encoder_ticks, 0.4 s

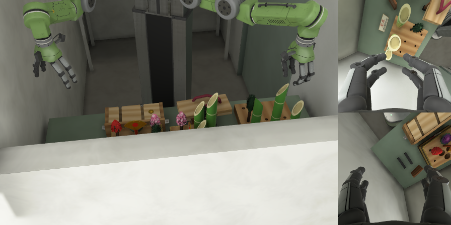R joints -5 6 72 36 117 152 40, 564 -153 305, 0 0 -100, 14 99 0, 126, tips 18 -74 147, 18 74 147, -18 74 147, -18 -74 147. L joints 69 11 70 26 54 -140 32, 262 667 284, 0 -2 -100, -68 -73 1, 36, tips 19 26 146, 18 -26 146, -18 -27 146, -18 26 146. Torso joints 805. Base. Camera 1433 644 1188, -66 -27 -70, -35 94 -3
1990,2120,2863,2461,3379,3773,2502,126,18,-74,147,18,74,147,-18,74,147,-18,-74,147,2834,2176,2850,2344,2662,460,2410,36,19,26,146,18,-26,146,-18,-27,146,-18,26,146,805,0,0,2048

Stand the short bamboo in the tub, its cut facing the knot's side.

1991,2120,2862,2461,3380,3772,2502,126,18,-74,147,18,74,147,-18,74,147,-18,-74,147,2857,2285,2619,2350,2522,671,2367,36,19,26,146,18,-27,146,-18,-26,146,-18,26,146,805,0,0,2048
